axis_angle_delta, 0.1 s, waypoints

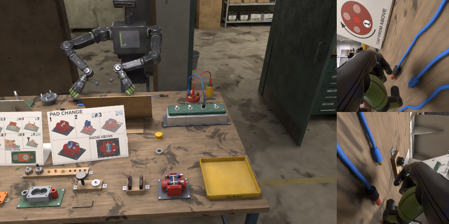R 514 -438 48, -1 -70 -72, 100 0 -1, 18, tips 17 24 106, 17 70 108, 6 44 74, -10 41 66, -22 39 60. L 517 24 56, -1 61 -79, -100 -1 1, 15, tips 17 -26 106, 17 -68 108, 6 -43 74, -10 -40 66, -21 -39 60. Base. Camera 2372 148 1106, -83 6 -55, 8 100 0

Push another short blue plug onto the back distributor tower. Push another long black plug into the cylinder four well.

right position: -0.1 -0.2 -0.3; rotation: -0.91 0.03 0.41 0.5; gripper: 1.8; thumb: 0.0 0.0 0.0; index: -0.1 0.1 0.0; middle: 0.0 0.0 0.0; ring: 0.0 0.0 0.0; little: 0.0 0.0 0.0
left position: 0.0 -0.2 -0.6; rotation: -0.12 -0.45 -0.89 0.4; gripper: 1.4; thumb: 0.0 0.0 0.0; index: 0.0 0.0 0.0; middle: 0.0 0.0 0.0; ring: 0.1 0.0 0.0; little: 0.0 0.0 -0.1
base: 0.0 0.0 0.0
